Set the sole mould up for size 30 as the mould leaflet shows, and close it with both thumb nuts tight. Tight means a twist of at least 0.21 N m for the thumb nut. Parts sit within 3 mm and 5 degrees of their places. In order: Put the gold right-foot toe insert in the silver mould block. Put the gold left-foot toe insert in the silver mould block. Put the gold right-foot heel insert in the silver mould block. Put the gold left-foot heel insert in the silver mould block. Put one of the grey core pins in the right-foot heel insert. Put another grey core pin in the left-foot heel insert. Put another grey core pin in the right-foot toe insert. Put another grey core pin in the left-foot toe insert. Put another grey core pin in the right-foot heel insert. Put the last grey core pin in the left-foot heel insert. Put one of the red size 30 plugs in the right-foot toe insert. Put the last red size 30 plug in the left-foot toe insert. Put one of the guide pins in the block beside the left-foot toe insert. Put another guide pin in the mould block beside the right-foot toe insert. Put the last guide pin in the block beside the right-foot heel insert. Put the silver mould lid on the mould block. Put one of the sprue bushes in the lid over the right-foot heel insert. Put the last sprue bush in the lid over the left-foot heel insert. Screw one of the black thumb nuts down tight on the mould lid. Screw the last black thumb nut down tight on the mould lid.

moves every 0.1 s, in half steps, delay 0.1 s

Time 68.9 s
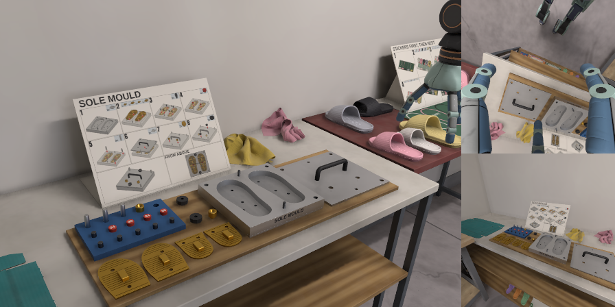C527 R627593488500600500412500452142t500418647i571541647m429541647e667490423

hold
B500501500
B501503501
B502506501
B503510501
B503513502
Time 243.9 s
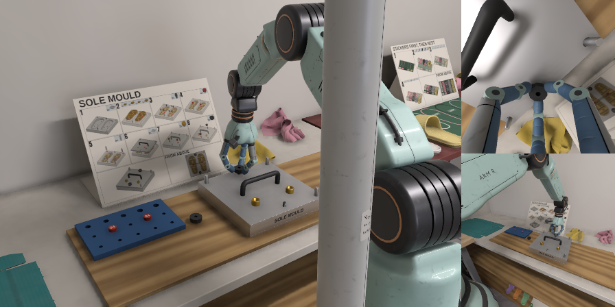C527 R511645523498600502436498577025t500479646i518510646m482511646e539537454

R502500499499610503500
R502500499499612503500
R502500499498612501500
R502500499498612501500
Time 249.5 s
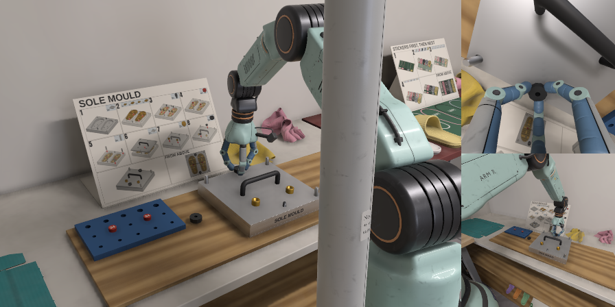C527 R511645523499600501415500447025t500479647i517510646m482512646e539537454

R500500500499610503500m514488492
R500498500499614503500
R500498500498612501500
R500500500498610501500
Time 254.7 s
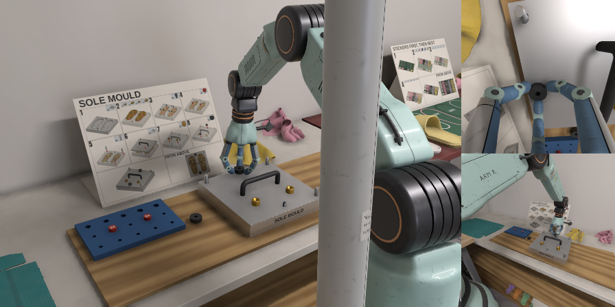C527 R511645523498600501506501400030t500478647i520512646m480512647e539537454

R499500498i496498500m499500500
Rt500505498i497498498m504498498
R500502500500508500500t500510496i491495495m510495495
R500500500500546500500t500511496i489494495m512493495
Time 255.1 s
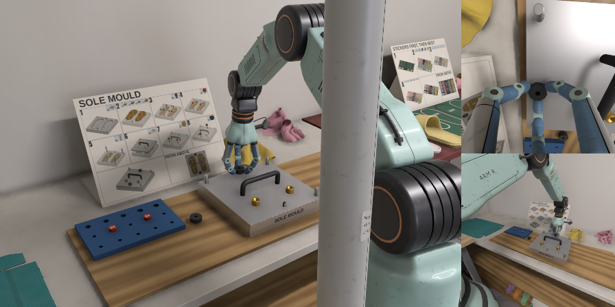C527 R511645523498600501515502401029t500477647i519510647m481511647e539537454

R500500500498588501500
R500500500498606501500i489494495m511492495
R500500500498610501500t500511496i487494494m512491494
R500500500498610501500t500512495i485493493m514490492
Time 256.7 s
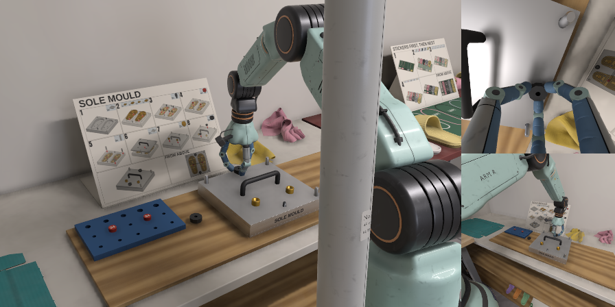C527 R511645523499600501474498597025t500479646i518510646m482511646e539537454

R499498498499610503500
R501498497499612503500
R502498499498612501500
R500498500498610501500
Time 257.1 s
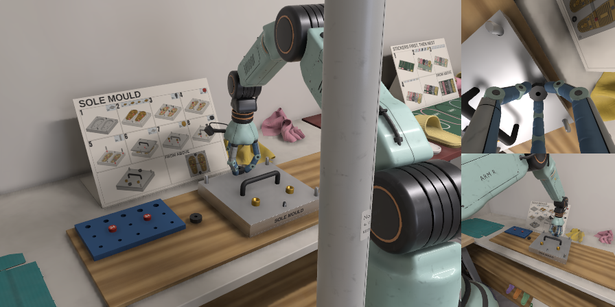C527 R511645523498600501555500584025t500479646i518510646m482511646e539537454

R499498498500610500500
R499498498500612500500
R499498498499610503500
R499498498499610503500
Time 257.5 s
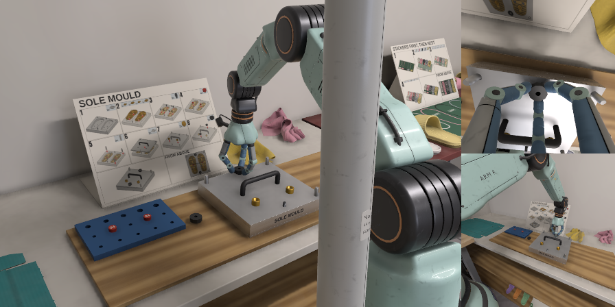C527 R511645523499600501599501516025t500479646i518510646m482511646e539537454

R499498498498610501500t500509496i488494494m510491494
R499498498498612501500t500503499i496498499m504497499
R499498498500602500500t500499500i501501500m499501500
R499500498500562500500t500497500i503502500m497502500
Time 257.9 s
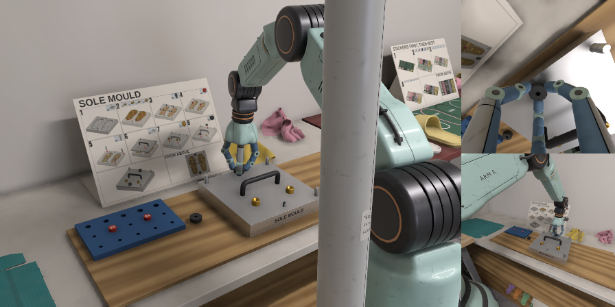C527 R511645523498600501578502437026t500478647i518510646m482511646e539537454

R500502500500510500500t500497500m496501500
R502502499500454500500m497501500
R502500499501412497500t500498500i501501500
R500500500501392497500i501501500m499500500
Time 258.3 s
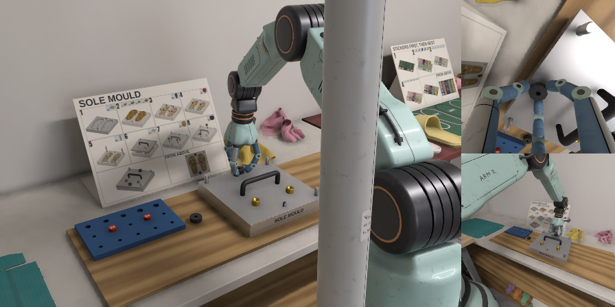C527 R511646523498600502570502429033t500475647i521511646m479513646e539537454

R498500501502388499500i501501500m499500500
R500500500500390500500i501501500m499500500
R502500499502390499500
R500500500502388499500
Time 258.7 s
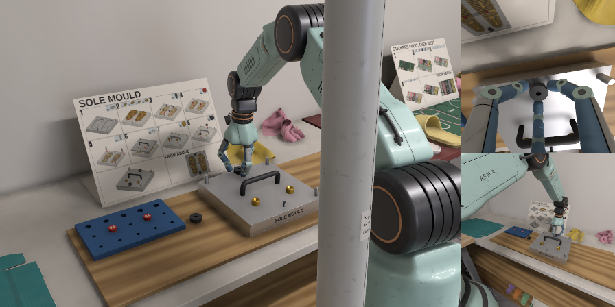C527 R511645523498600501600502501035t500474647i522512646m478513646e539537454

R500500500501390497500
R500500500501390497500
R500500500502390499500
R500500500500392500500
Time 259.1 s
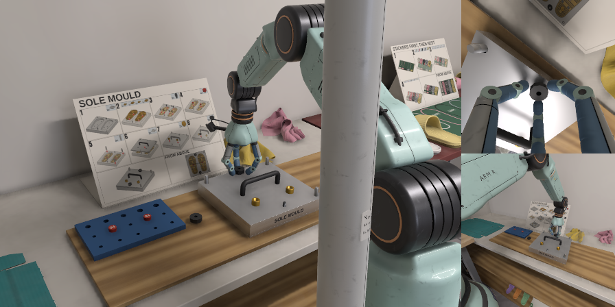C527 R511645523499600502566500575036t500474647i523513646m478513646e539537454

R500500500500388500500
R500500500502390499500
R500500500502388499500
R500500500501388497500
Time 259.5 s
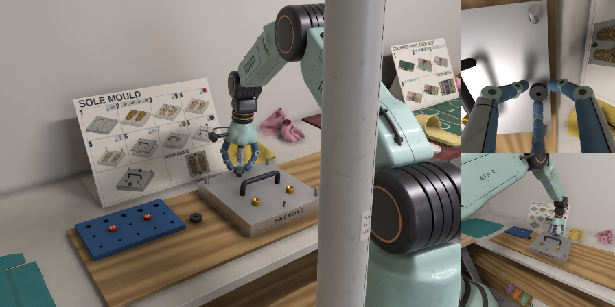C527 R511645523498600501490498599036t500474647i523513646m478513646e539537454

R500500500501388497500
R500500500502390499500
R500500500502390499500
R500500500502388499500
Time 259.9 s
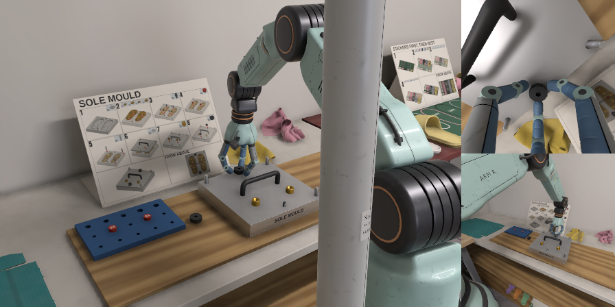C527 R511645523498600501420498560036t500474647i523513646m478513646e539537454

R500500500501390497500
R500500500501390497500
R500500500502388499500
R500500500502388499500
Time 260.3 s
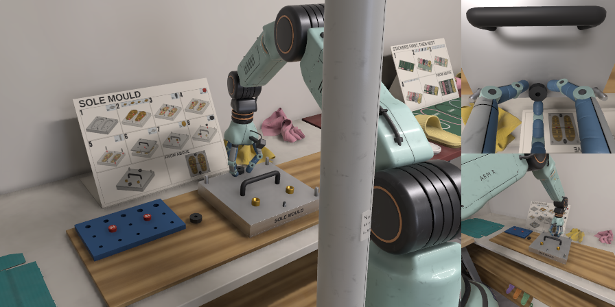C527 R511645523499600501402499481036t500474647i523513646m478513646e539537454

R500500500502388499500
R500500500502388499500
R500500500501390497500t500505500i496498500m504497500
R500500500501388497500
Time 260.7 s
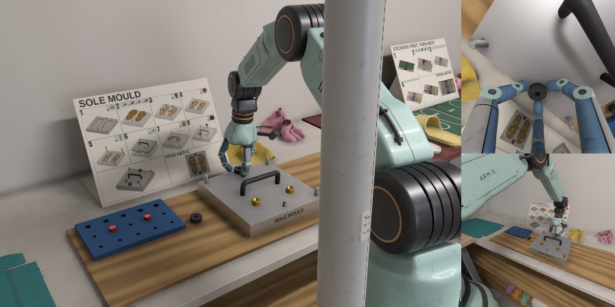C527 R511645523498600501448500415036t500474647i523513646m478513646e539537454

R500500500502398499500t500505500
R500500500500436500500t500500499i496498500m504498500
R500500500500476500500t500500499i496498500m501500500
Ri496498500
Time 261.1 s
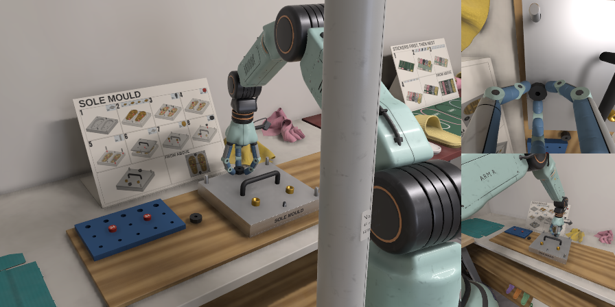C527 R511645523499600501514501401029t500477647i519511646m480511647e539537454

Rt500507498i496497498m506497497
R500500500500508500500t500511497i491494495m512494495
R500500500500548500500t500513495i487492492m515491492
R500500500498588501500
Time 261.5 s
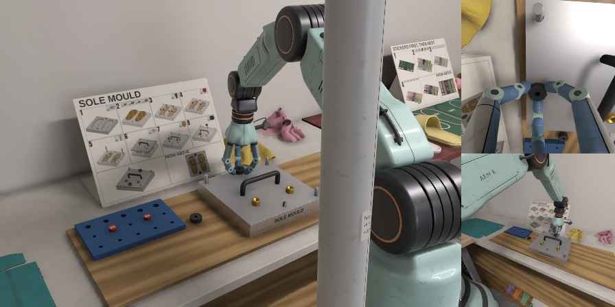C527 R511646523499600501514501401027t500478647i518510647m481511647e539537454

R500500500498608501500t500512495i485492492m515490492
R500498500498610501500t500514494i483492491m516488491
R500498500499610503500t500515493i482490490m518487489
R500498500499612503500t500516493i481490489m519486489
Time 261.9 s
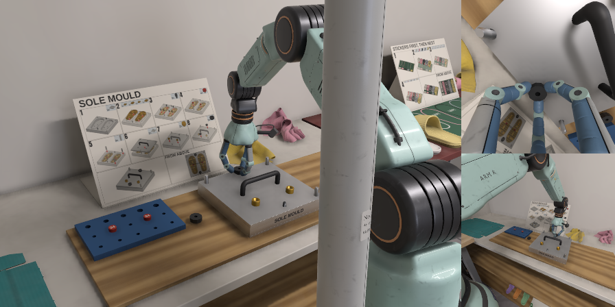C527 R511646523499600501445500417025t500479646i517510646m482511646e539537454

R500498500498614501500
R500498500498612501500
R500498500498612501500
R502498499498610501500
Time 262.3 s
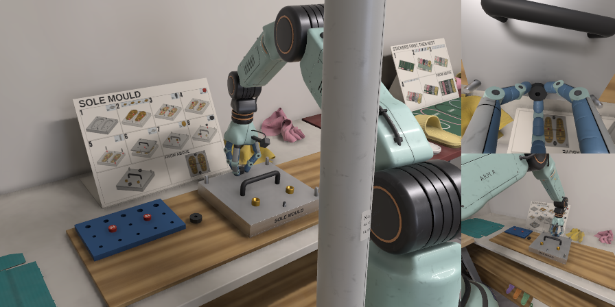C527 R511646523498600501401499486025t500479646i517510646m482511646e539537454

R502498499498612501500
R502498499498614501500
R500498500499612503500
R502498499499610503500
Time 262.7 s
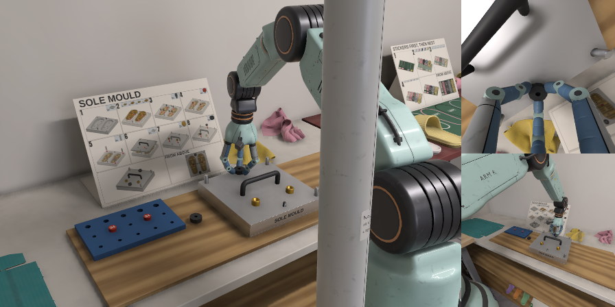C527 R511646523499600501423498564025t500479646i517510646m482511646e539537454

R502498499499610503500
R502498499498612501500i480489489m518485488
R501498497498610501500
R501498497498610501500
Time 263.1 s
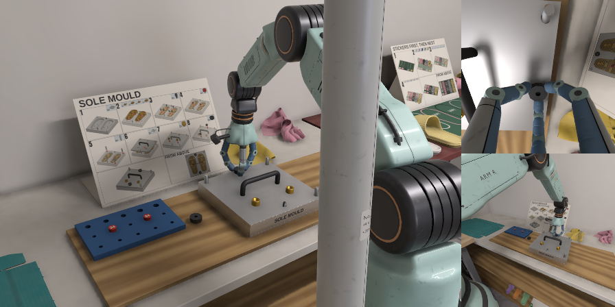C527 R511646523499600501496499600025t500479646i517510646m483511646e539537454

R501498497499612503500
R501498497499612503500
R499498498498610501500
R499498498498612501500
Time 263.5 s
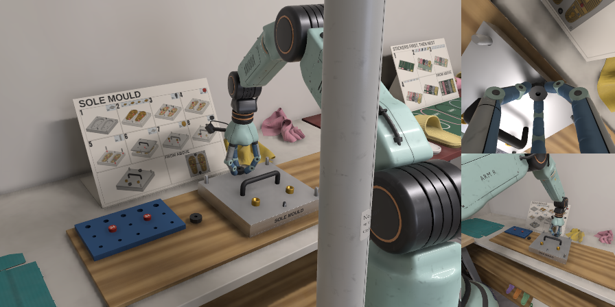C527 R511646523498600501571500571025t500479646i518510646m483511646e539537454

R499498498500610500500
R499498498500612500500i479490488m517484489
R499498498499610503500
R499498498499610503500t500512495i484493492m514489492
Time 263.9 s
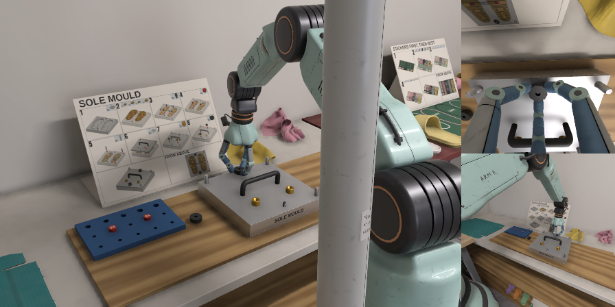C527 R511646523499600501600501495025t500479646i518510646m483511646e539537454

R499498498498612501500t500504499i495497498m505496498
R499498498498604501500t500499500i501500500m500501500
R499498498500562500500t500497500i503502500m498502500
R500500500500512500500t500496500i503502500m496502500
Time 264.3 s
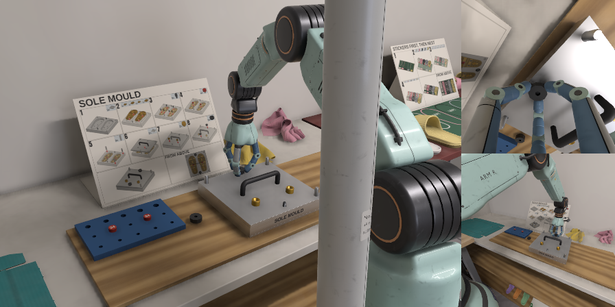C527 R511646523498600501566502425027t500478647i519510647m482512647e539537454

R500500500500454500500
R500500500502410499500i502501500
R500500500502394499500
R500500500501390497500i501501500m499500500
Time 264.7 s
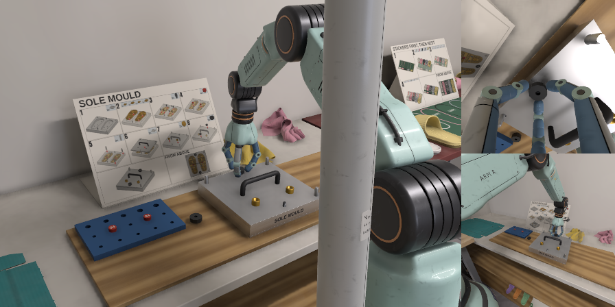C527 R511646523498600502582502443035t500474647i522512647m479513647e539537454

R500500500501388497500i501501500
R500500500502388499500m499500500
R500500500502390499500
R500500500502390499500
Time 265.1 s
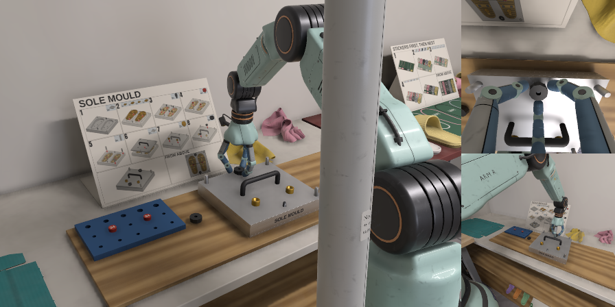C527 R511646523499600502597501523036t500474647i523513647m478513647e539537454

R500500500500390500500
R500500500499388498500
R500502500501390497500
R500500500502390499500
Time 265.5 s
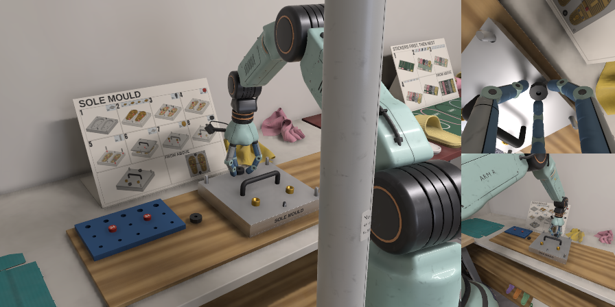C527 R511646523499600501550500587037t500474647i523513647m477513647e539537454

R500500500502390499500
R501500502502390499500
R500500500502388499500
R500500500502388499500
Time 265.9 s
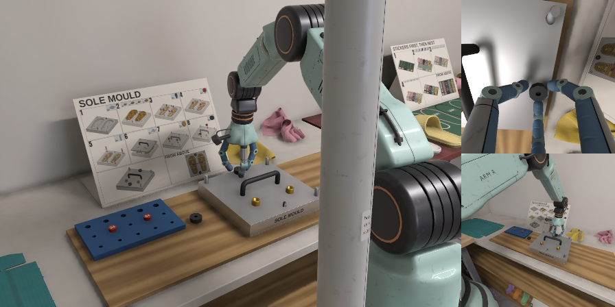C527 R511646523499600502470498595037t500474647i523513647m477513647e539537454

R500500500501388497500
R500500500501390497500
R500500500501390497500
R500500500502390499500
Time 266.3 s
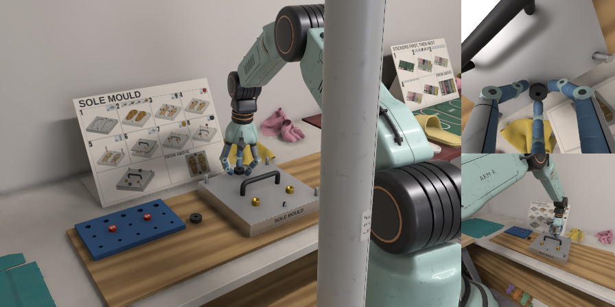C527 R511646523499600502409498542037t500474647i523513647m477513647e539537454

R500500500502390499500
R500500500501388497500
R500500500501390497500
R500500500502390499500
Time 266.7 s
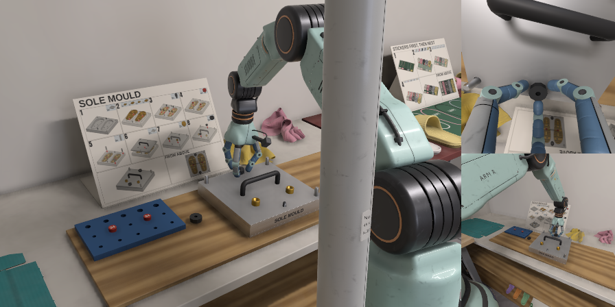C527 R511646523499600502408499461037t500474647i523513647m477513647e539537454

R500500500502390499500
R500500500502388499500t500506500i496498500m504497500
R500500500501388497500
R500500500501396497500t500506500i496498500m504497500
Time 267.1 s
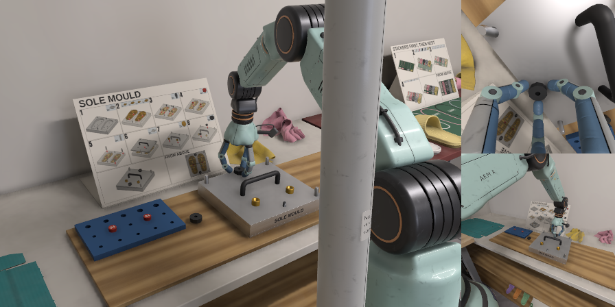C527 R511646523498600502456501410037t500474647i523513647m477513647e539537454

R500500500500434500500t500501499i496497500m505497500
R500500500500476500500i496497500m501500500
Rt500506498i496498498m505498498
Rt500513495i489494494m513493493
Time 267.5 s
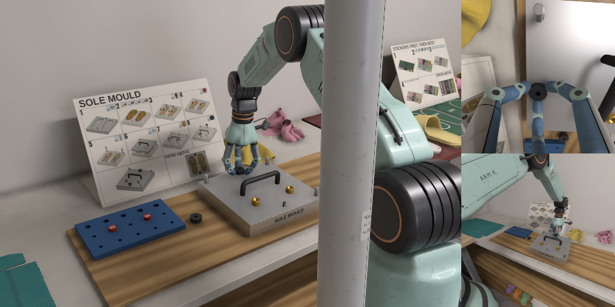C527 R511646523499600501515501401029t500477647i519511647m480511648e539537454

Rt500515494i486492492m516491491
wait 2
Rm514491493
R499498498
hold
Rt500514494i486491493m515490492
Rt500516493i484490491m517489490
R499498498t500517492i482489490m519488489
Rt500518492i481489489m520487488
R499498498500524500500
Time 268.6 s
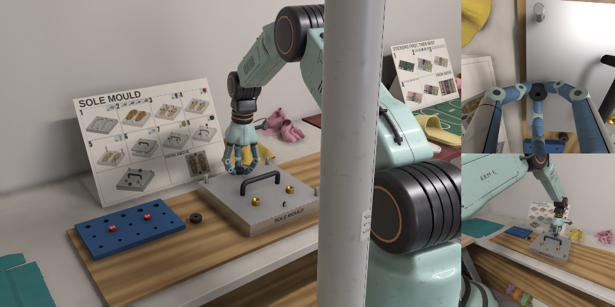C527 R511646523499600501515502401025t500479647i517510646m482510646e539537454

R499498498498568501500
R499498498499598503500
R499498498499608503500
R499498498498610501500
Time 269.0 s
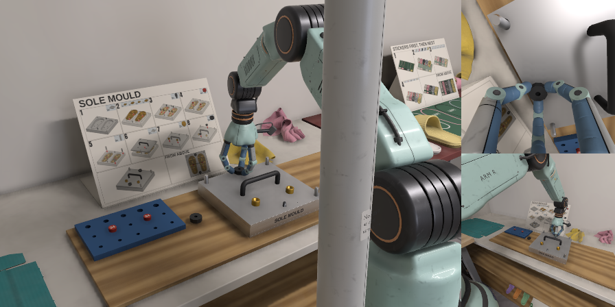C527 R511646523498600502464501407025t500479647i518510646m482511646e539537454

R499498498498610501500
R499498498498608501500m519486489
R499498498499608503500
R499498498499608503500
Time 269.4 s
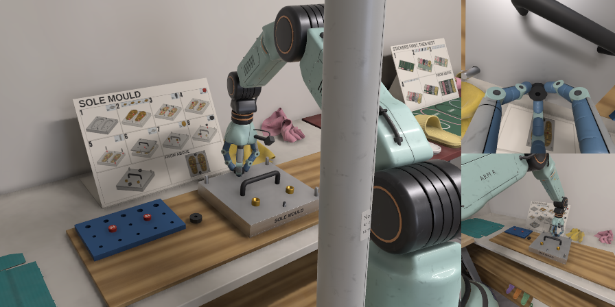C527 R511646523499600502407500462025t500479647i517510646m482511646e539537454

R499498498498610501500
R500498500498610501500
R500498500499608503500m520485488
R500496500499610503500
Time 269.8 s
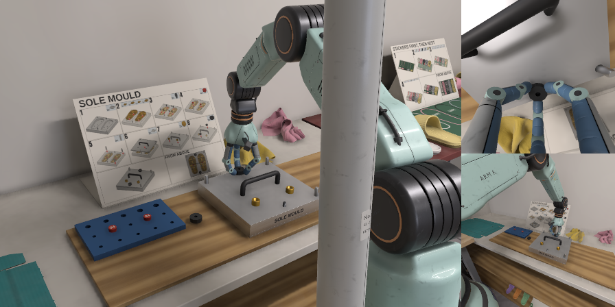C527 R511646523499600502409499542025t500480647i517510646m481511647e539537454

R500496500499608503500
R500498500499608503500
R500496500499608503500
R500496500498610501500
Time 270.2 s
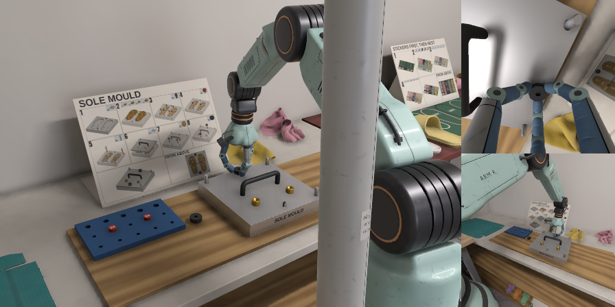C527 R511646523499600501468498595025t500480647i517510646m481511647e539537454

R500498500498610501500
R499496498499608503500
R499496498501608502500
R500498500500584500500i478492488m518483487
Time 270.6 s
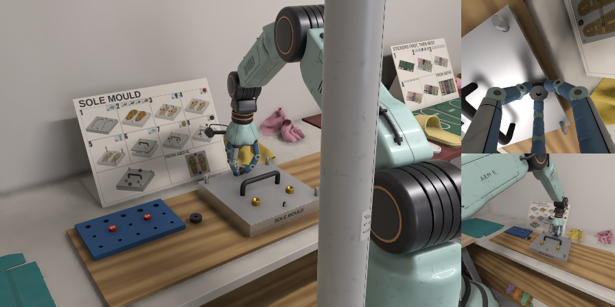C527 R511646523499600501547500588025t500481646i520508646m483511646e539537454

R498498501500542500500i476494488m516482488
Ri475497488m514481488
hold
hold
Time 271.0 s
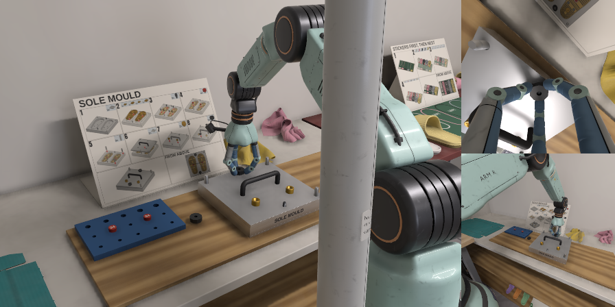C527 R511646523499600501569500572025t500481646i521506646m484512646e539537454

R500496500501524502500i474498488m514480488
R500496500501548502500
R501498502500558500500t500515493i473499488m514480488
R501498502500558500500
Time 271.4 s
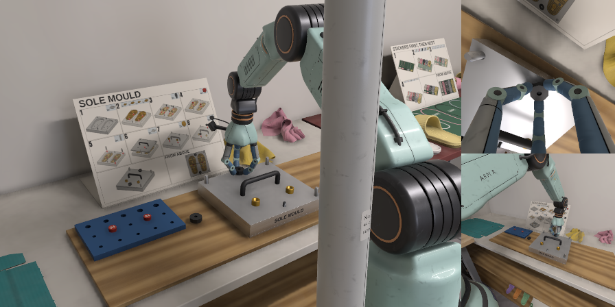C527 R511646523498600501583500555025t500481646i521506646m483511646e539537454

R501498502498556501500i472501488m514479488
R501498502498558501500
R502498499500558500500i471504487m514478488
R503498497500558500500
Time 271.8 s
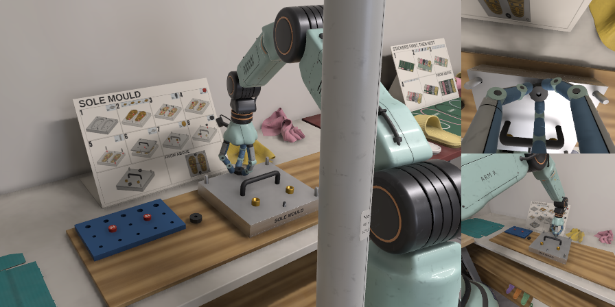C527 R511646524499600501599501517025t500481646i520503646m483514646e539538454

R501498497500560500500i474504488m513474487
R500498496498554501500
R503498497500534500500
R504500498500514500500t501515493i472502487m517480487
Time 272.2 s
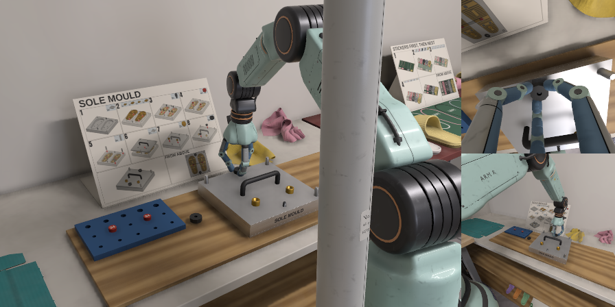C527 R510646523498600501598502479024t500482646i520507646m480503645e539537454

Rt501513494m518495492
Rt501511494i473497486m509509501
Rt501510495i476496488m506514504
Rt501510495m506515504
R510500489497498499500t501507496i482496491m503509503
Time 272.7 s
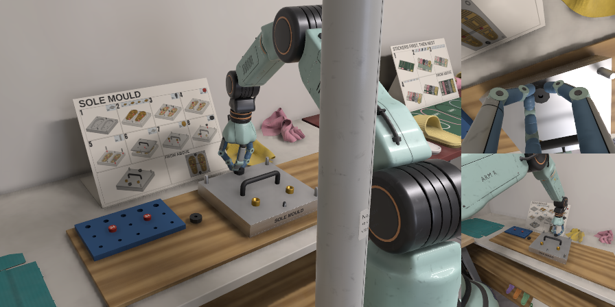C527 R510645525498600502597503476017t500486645i517509646m489489638e538538454

R510500489499484498500t500502499i493499498m501503501
R510500489499472498500t500499500i501501500m499500500
R509500490499478498500t500497500i503502500m497502500
Rt500497499i504503499m495504500
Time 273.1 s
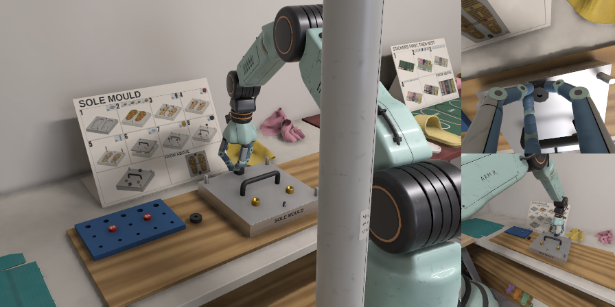C527 R510645524498600502599502487022t500482646i520509646m488488638e539537454

Rt500494500i505505500m490516506
Rt500493500i505505500m486519508
Rt500493501i503503501m488525509
Rt500497501i499500501m490521506
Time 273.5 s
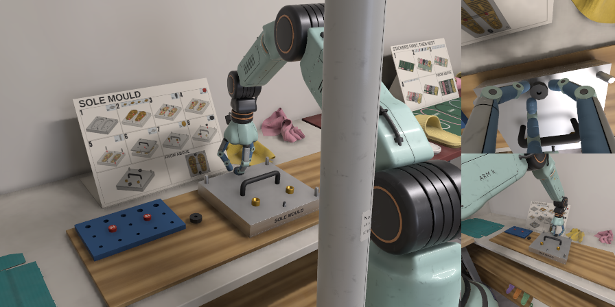C527 R511645523498600502599502489035t500475646i525514646m477503644e539537454

Rm500509502
Rt500501500m504500500
Rm505496499
R500500500500498500500
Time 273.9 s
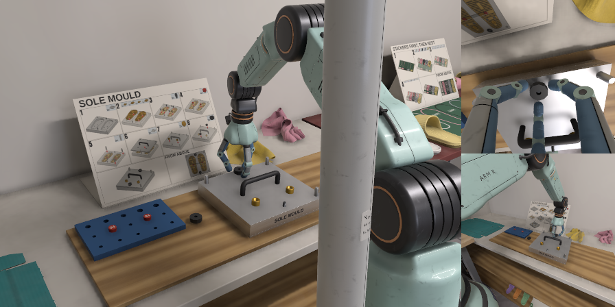C527 R511645523499600502599502489040t500473647i524514647m475515647e539537454

R500500500500492500500
R500500500500480500500
R502500499500464500500
R502500499500438500500
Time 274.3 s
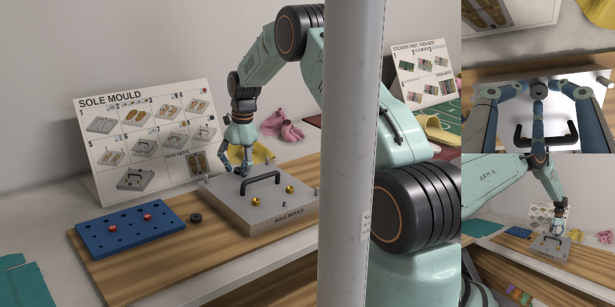C527 R511645523498600501600502500038t500473647i523514647m477513647e539537454

R500500500502414499500
R500500500502406499500
R499500498501402497500
R500500500501400497500
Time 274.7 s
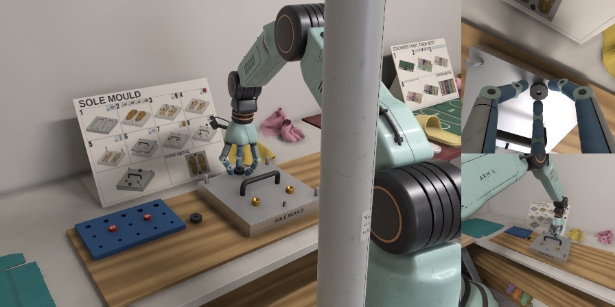C527 R511645523498600501581500559038t500473647i523514647m477513647e539537454

R500500500502400499500t500505500i495497500m504498500
R500500500500400500500
R500500500500408500500t500505500i495497500m504498500
R500502500500444500500t500505500i494497499m504498500
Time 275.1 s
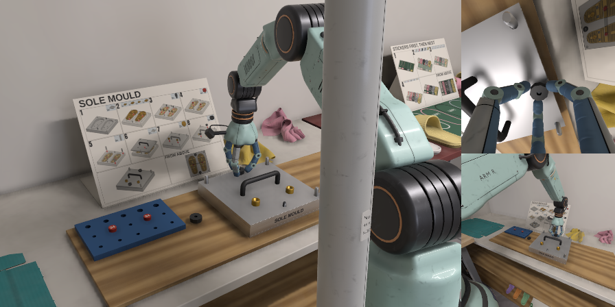C527 R511645523498600501519499598030t500477647i520512647m479512647e539537454

R500500500500480500500t500505500i499499499m501500500
Rt500501500i497498499m503500499
Rt500506497i490493495m511495495
Rt500512494i482488491m518491491
Rt500516492i478486487m522488488
R500500500m522489488
hold
Rm522491489
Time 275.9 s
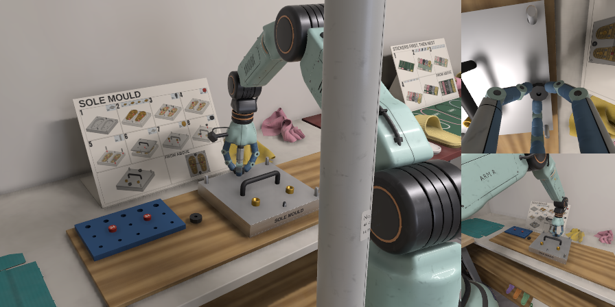C527 R511646523498600501503499600025t500481646i518511647m480509646e539537454

hold
R500500500500502500500
R500500500500522500500
R500500500500544500500
R500500500500554500500
R500500500500552500500i477491488
